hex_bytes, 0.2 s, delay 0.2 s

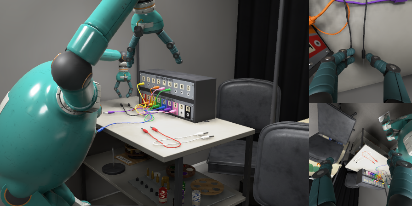R -3 98 959, 16 94 31, -96 7 27, 126, tips 0 -75 146, 12 74 147, -12 74 147. L -190 413 1959, -1 100 3, -98 -1 -21, 26, tips 0 22 146, 12 -21 147, -12 -21 147. Base. Camera 490, 0 23 97, 100 0 0

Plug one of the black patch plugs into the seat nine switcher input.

8008008008008008000008008008008008008008008008007C27C288D800800800CB1800800800800800800800800800800800800
